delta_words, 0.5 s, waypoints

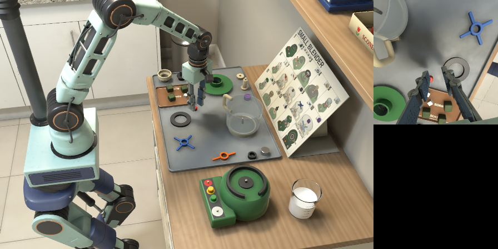R 40 1002 1148, -1 100 -1, -73 -1 -68, 32. Base. Camera 1080, 0 70 72, 100 0 0

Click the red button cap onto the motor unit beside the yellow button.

R left 3 down 12 away 38 tipaway 0 B500500500
